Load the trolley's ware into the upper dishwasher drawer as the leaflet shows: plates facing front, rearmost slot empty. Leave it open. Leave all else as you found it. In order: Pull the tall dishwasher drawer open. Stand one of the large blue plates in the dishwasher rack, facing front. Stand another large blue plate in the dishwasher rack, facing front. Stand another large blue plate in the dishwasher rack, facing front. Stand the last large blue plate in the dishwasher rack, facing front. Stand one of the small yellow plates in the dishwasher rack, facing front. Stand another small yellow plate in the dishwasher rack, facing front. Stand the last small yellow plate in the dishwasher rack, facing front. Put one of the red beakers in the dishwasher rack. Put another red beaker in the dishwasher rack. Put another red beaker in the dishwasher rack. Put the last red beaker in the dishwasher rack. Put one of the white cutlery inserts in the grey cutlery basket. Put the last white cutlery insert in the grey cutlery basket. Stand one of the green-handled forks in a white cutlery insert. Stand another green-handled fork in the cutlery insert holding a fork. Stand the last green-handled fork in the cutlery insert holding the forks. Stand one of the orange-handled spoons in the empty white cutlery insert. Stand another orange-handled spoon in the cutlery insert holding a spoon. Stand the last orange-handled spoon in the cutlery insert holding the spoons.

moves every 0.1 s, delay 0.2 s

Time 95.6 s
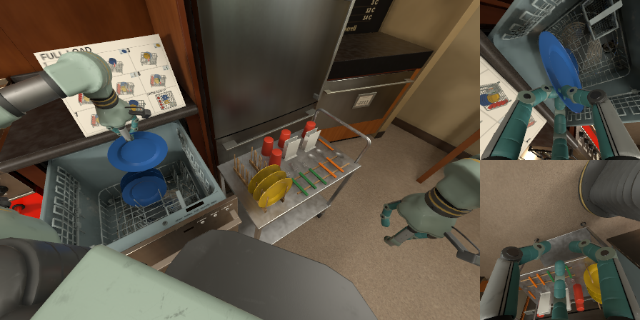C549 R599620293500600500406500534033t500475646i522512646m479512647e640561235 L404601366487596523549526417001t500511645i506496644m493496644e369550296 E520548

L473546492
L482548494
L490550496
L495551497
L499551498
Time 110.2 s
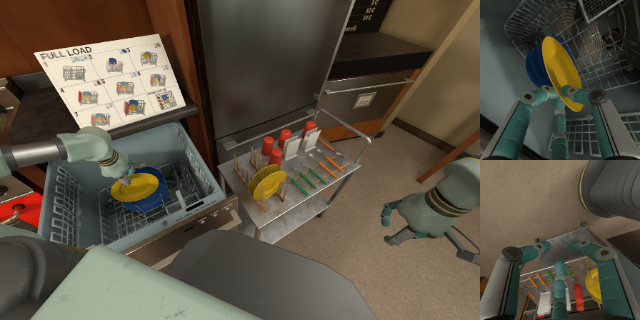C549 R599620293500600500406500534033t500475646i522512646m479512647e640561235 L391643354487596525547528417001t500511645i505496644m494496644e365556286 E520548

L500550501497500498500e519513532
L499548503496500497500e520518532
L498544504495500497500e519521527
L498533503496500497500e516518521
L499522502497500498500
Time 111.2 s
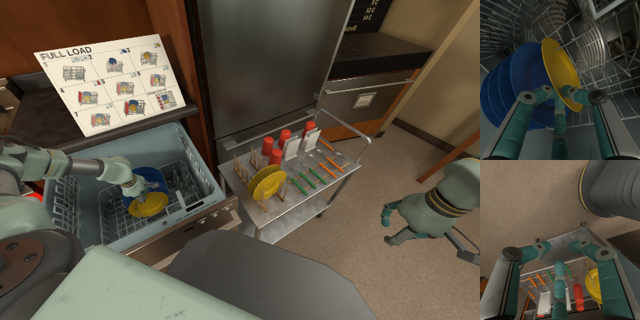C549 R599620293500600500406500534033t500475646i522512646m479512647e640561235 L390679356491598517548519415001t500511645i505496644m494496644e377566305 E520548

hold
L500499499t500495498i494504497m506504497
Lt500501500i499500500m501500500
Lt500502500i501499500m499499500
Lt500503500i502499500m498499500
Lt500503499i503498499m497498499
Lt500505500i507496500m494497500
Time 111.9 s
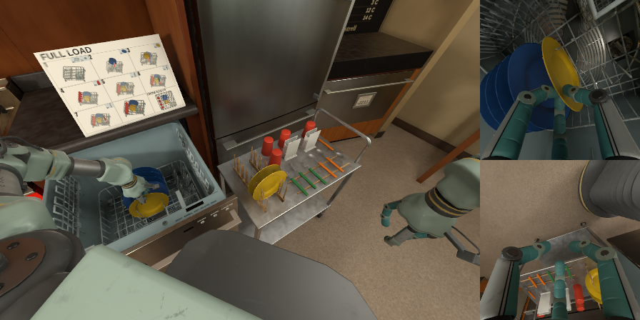C549 R599620293500600500406500534033t500475646i522512646m479512647e640561235 L390680356491598517548520415005t500513646i507495645m492495645e377566306 E520548

Li508496501m493497501
Lt500503501i507497502m494497502
Lt500502501i505498502m496498502
Li503499501
L500491499m498499501
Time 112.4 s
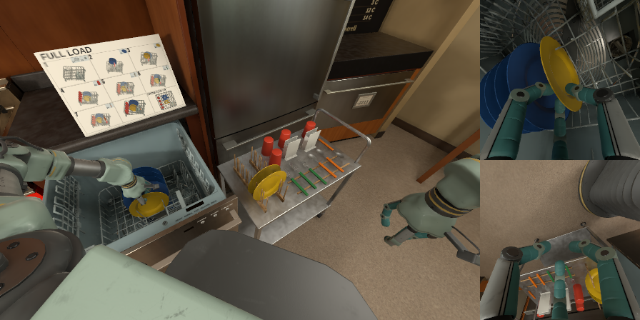C549 R599620293500600500406500534033t500475646i522512646m479512647e640561235 L390680356491598517548519415020t500519646i515491646m485491645e377566306 E520548

L500477499
L501461499
L501450498
L502444496
L501439496
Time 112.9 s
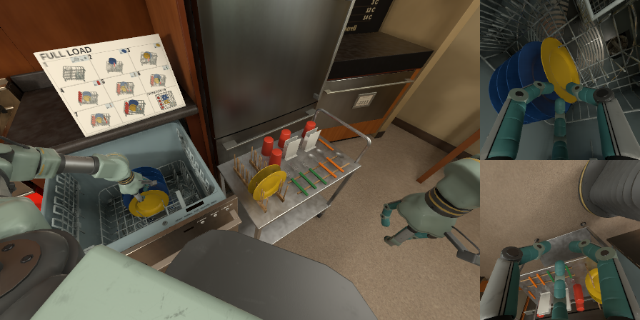C549 R599620293500600500406500534033t500475646i522512646m479512647e640561235 L390671356491598518548520415023t500520646i517490647m483490647e374563302 E520548

L503436496
L505435496
L513437497t500506500i505497500m494497500
L523441498
L536449500t500505500
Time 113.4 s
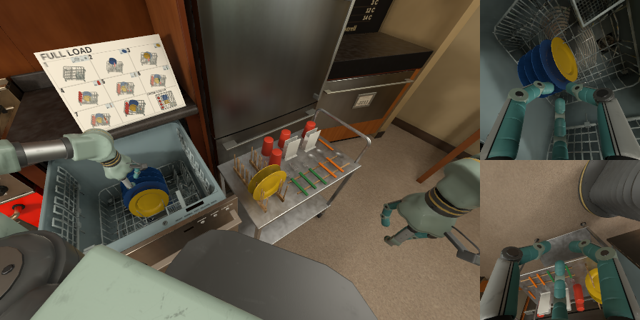C549 R599620293500600500406500534033t500475646i522512646m479512647e640561235 L391644354491598518548520415024t500520646i517490647m483490647e366556289 E520548

L548460501
L557473502500499501500
L561483503i501500500
L563489503e526495547
L564491503e531493549
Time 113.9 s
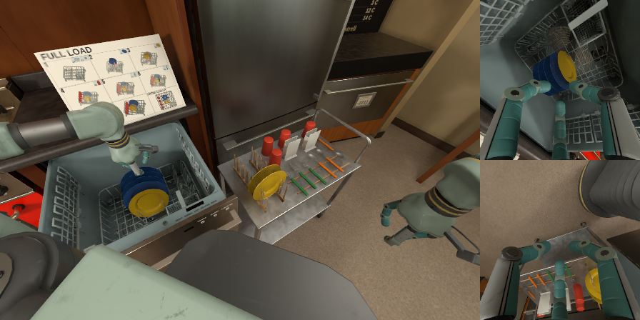C549 R599620293500600500406500534033t500475646i522512646m479512647e640561236 L410626355491598518549520415035t500526646i522487647m477487647e367554292 E520548

L565491503e536492549
Re500501501 L565492503e540493548
L564492504e545491547
L564493504500499500500e550491546
L564493504
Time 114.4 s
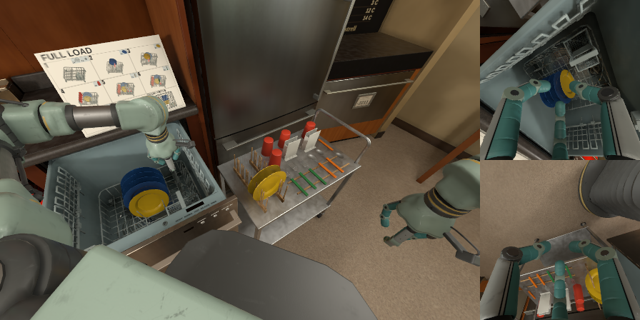C549 R599620293500600500406500534033t500475646i522512646m479512647e640561235 L439622357490598518549520415036t500526646i523487647m477487647e381552312 E520548

L564495502
L564496501
L564498501501500500500
L564500501
L564502501
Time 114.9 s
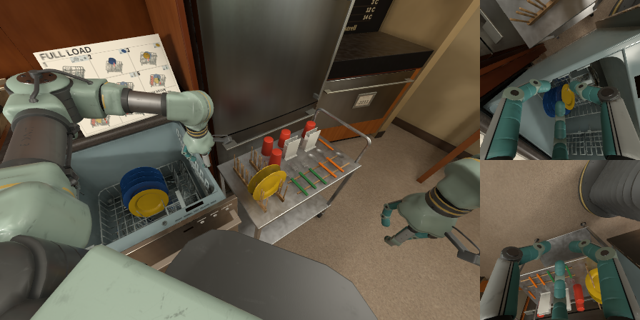C549 R599620293500600500406500534033t500475646i522512646m479512647e640560235 L467620358490598517550520416036t500526646i523487647m477487647e404547331 E520548

L564504500
L564505500
L563506499
L563507500
L563507499e563511503
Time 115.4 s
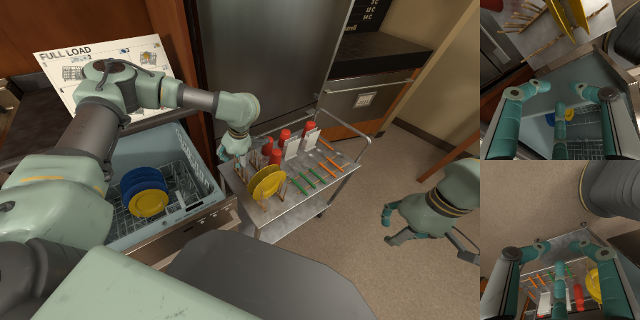C549 R599620293500600500406500534033t500475646i522512646m479512647e639560235 L496622359489598518550521416036t500526646i523487647m477487647e432546341 E520548

L563507499e562513499
L556505499e556513496
L545505499
L530502500
L515500499
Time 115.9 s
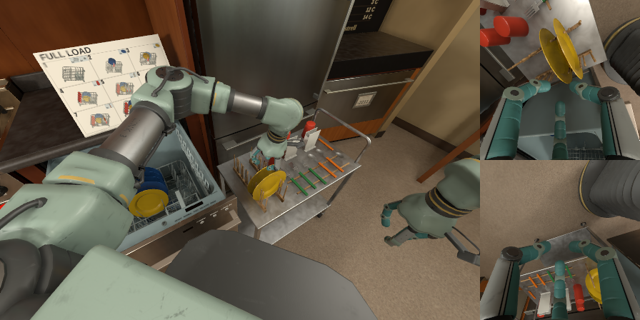C549 R599620293500600500406500534033t500475646i522512646m479512647e639560235 L524626359489598518550521416036t500526646i523487647m477487647e460550342 E520548

L504499500
hold
hold
L499499499
hold
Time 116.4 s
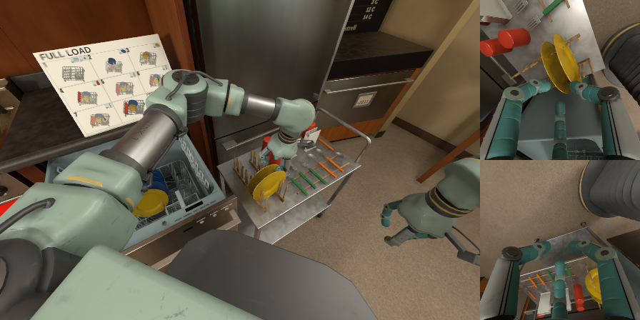C549 R599620293500600500406500534033t500475646i522512646m479512647e639560235 L530626359489598518550521416036t500526646i523487647m477487647e468551341 E520548

hold
hold
L498512499
L498526500t500496500i496502500m504502500
L498537500t500495500
L500535500t500495500i496502500m505502500
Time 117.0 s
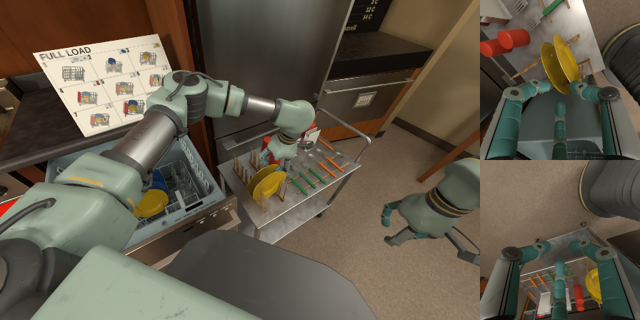C549 R599620293500600500406500534033t500475646i522512646m479512647e639560235 L530628359490598518550521416036t500526646i522487647m477487647e468552341 E520548

L499529499t500499500i499501500m502501500
L499523498t500496499i494503498m506503498
L499514497t500497500i497502500m503502500
L500506496t500496500i496502500m504502500
L501501497t500496501i497502501m503502501
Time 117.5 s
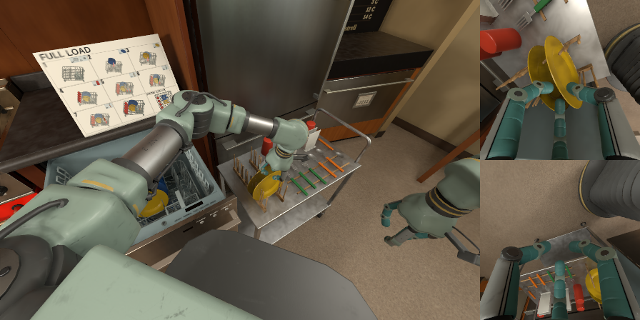C549 R599620293500600500406500534033t500475646i522512646m479512647e639560235 L530643359489598518550521416022t500519646i517490646m484490646e469562340 E520548

L500499498t500499500i499500500m501501500
Lt500495498i493504497m507504497
Lt500496500i497502500m503502500
Li497502501m503502501
Lt500497501i498501501m502501501
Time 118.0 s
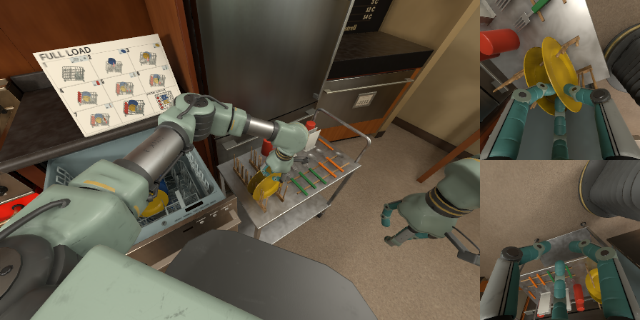C549 R599620293500600500406500534033t500475646i522512646m479512647e639560235 L530644358489598518550521416011t500514646i512493645m489493645e470564340 E520548

Lt500495500i496502500m504502500
Lt500499500i495503500m500501500
Lt500496498i495504497m506504497
Lt500491494i490507492m512508492
Lt500486492i486509489m516510489
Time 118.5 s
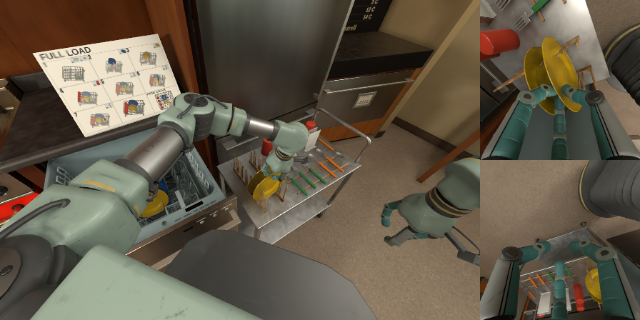C549 R599620293500600500406500534033t500475646i522512646m479512647e639560235 L530644359490598518550521416006t500511647i508494647m490494647e470563340 E520548

L499497499i488509491m513509491
L499488499
L499477499m512509492
L499464499
L499455499
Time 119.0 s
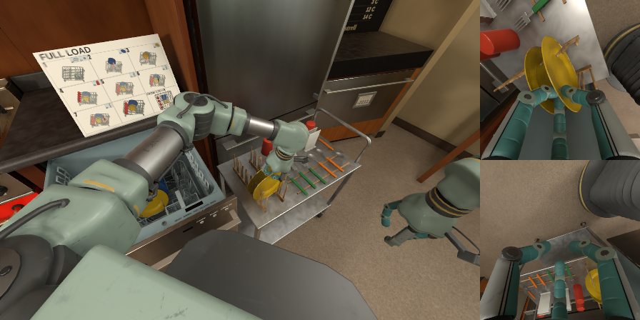C549 R599620293500600500406500534033t500475646i522512646m479512647e639560235 L530642358489598518550521416001t500510646i506495645m494495645e470563340 E520548

L499445499
L498441499i489509492m511510492
L498446499
L498457499
L499474499
